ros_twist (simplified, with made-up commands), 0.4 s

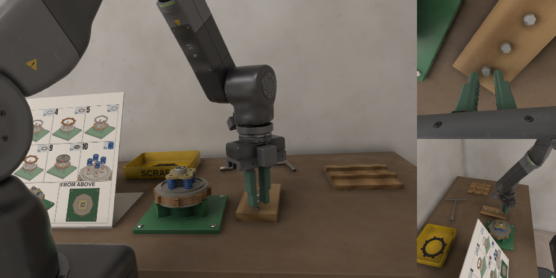R 424 -282 862, 0 0 -100, 61 -79 0, 19. Base. Camera -218 -307 1128, 96 17 -21, 16 -98 -8

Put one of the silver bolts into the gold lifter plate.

twist: {linear: {x: 0.000, y: -0.001, z: -0.007}, angular: {x: 0.00, y: 0.00, z: 0.00}}
gripper: {position: 0.000}
cmd_vel: {linear: {x: 0.000, y: 0.000}, angular: {z: 0.000}}
